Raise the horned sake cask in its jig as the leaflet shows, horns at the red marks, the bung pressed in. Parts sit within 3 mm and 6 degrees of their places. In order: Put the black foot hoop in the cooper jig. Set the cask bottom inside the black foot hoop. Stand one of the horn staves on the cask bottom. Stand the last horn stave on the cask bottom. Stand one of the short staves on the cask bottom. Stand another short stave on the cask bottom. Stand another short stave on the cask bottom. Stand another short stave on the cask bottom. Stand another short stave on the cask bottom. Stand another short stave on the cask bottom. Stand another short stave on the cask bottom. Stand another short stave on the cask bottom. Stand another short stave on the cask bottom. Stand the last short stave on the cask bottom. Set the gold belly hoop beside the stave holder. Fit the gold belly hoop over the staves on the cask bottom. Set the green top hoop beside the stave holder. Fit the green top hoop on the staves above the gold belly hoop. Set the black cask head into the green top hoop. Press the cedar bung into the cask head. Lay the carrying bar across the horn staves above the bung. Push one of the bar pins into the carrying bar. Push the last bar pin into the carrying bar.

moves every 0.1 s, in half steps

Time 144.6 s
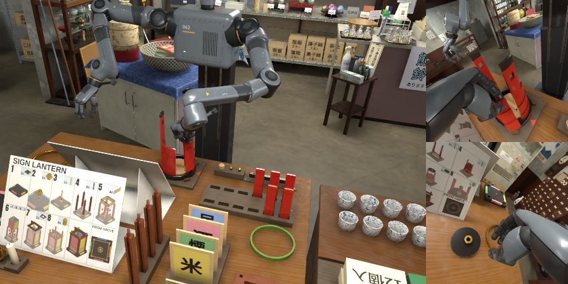C532 R370689598500600500435500424016t517530623i525564625m506563625r487540567e371596695 L480688553514596524570508429002t517463622i524445625m506445624r487458556e557636577

L497522511500508500500
L502512501
hold
hold
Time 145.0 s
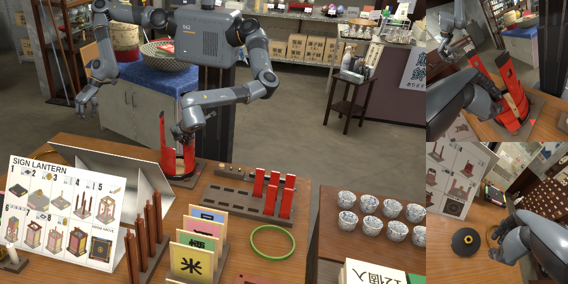C532 R370689598500600500435500424016t517530623i525564625m506563625r487540567e371596695 L480691554514596524569508428002t517463622i524445625m506445624r487458556e555637577

hold
hold
hold
L501502502
L500502506501498502500t505473488i499517492r500499500
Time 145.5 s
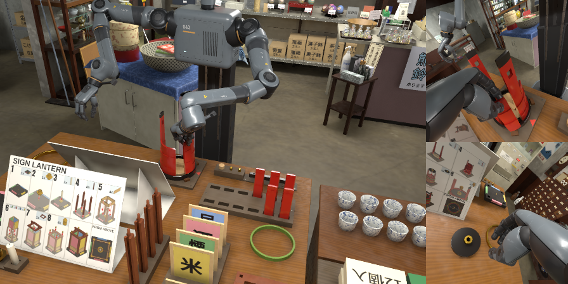C532 R370689598500600500435500424016t517530623i525564625m506563625r487540567e371596695 L480691554514596524569508428002t517463622i524445625m506445624r487458556e556637577

L498504509
L500504508501498502500
L501504510501498504500
L499504511
